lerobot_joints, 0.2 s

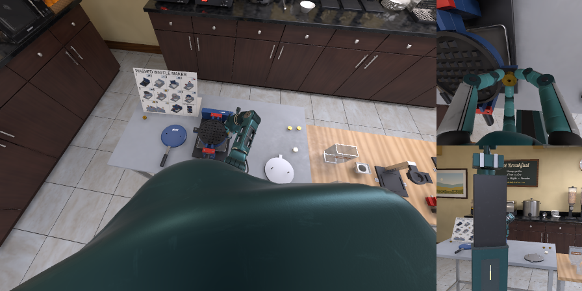R joints 40 25 69 45 -79 112, 496 -221 132, 7 12 -99, -89 -45 -12, 25, tips 0 -19 153, 18 10 153, -19 11 153. Torso joints 829. Base. Camera 88 -18 902, 41 -13 -90, -30 -95 0
{"j1.pos": 39.8, "j2.pos": 25.1, "j3.pos": 69.0, "j4.pos": 44.6, "j5.pos": -79.2, "j6.pos": 112.3, "grip.pos": 17, "thumb_x.pos": 0.0, "thumb_y.pos": -19.4, "thumb_z.pos": 153.4, "index_x.pos": 17.6, "index_y.pos": 10.1, "index_z.pos": 153.4, "middle_x.pos": -19.3, "middle_y.pos": 11.2, "middle_z.pos": 153.5, "t1.pos": 828.7, "forward.pos": 0.0, "left.pos": 0.0, "turn_left.pos": 0.0}

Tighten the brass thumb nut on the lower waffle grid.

{"j1.pos": 39.7, "j2.pos": 25.0, "j3.pos": 69.0, "j4.pos": 44.6, "j5.pos": -79.2, "j6.pos": 112.2, "grip.pos": 0, "thumb_x.pos": 0.0, "thumb_y.pos": -1.6, "thumb_z.pos": 143.4, "index_x.pos": -4.4, "index_y.pos": -2.3, "index_z.pos": 139.3, "middle_x.pos": 5.7, "middle_y.pos": -3.3, "middle_z.pos": 138.4, "t1.pos": 828.7, "forward.pos": -0.2, "left.pos": 0.0, "turn_left.pos": 0.0}
